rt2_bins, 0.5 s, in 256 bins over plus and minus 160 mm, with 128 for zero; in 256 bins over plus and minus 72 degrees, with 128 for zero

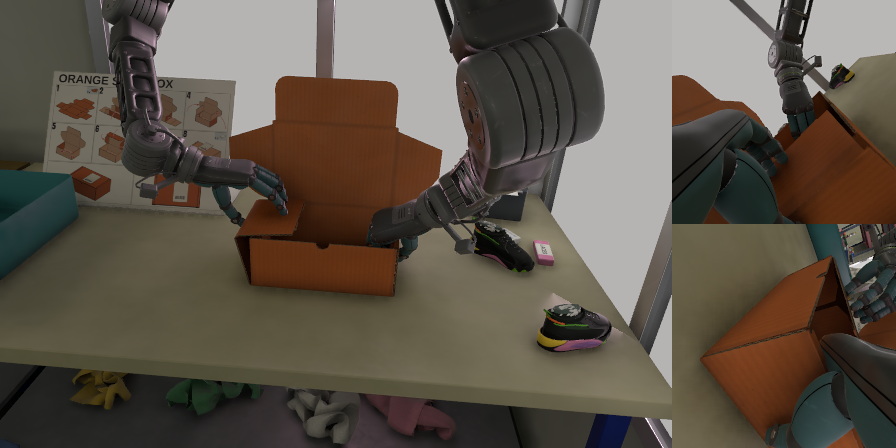R 176 -97 32, 29 44 -85, -83 56 1, 5, tips 15 30 125, 21 50 125, 4 51 124, -12 52 121. L -17 35 95, 50 -7 -86, -73 51 -46, 60, tips 15 -12 125, 21 -90 126, 4 -84 125, -13 -85 122. Base. Camera -333 -773 495, 45 78 -43, 87 -49 4

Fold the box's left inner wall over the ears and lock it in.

0 128 128 128 128 128 128 255 128 128 128 128 128 128 128 128 128 128 128 128 138 124 127 123 125 127 61 128 144 129 128 126 127 128 121 129 128 123 128 128 128 128
